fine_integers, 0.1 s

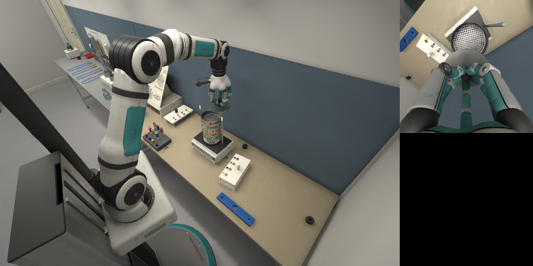R 592 236 1151, 0 0 -100, 98 21 0, 14, tips 0 -15 145, 14 -5 145, 10 12 146, -10 12 146, -14 -5 146. Base. Camera 139 -397 1696, 33 64 -69, 85 -53 -9
59187,23596,115093,19669,24446,-22,1446,0,-1476,14530,1377,-529,14532,979,1167,14597,-977,1227,14626,-1433,-545,14561,0,0,0

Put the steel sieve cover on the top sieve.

56296,25646,113593,19687,24489,-37,0,0,-392,13929,-149,101,13567,-309,-234,13499,318,-365,13429,179,71,13582,-1,-2,0
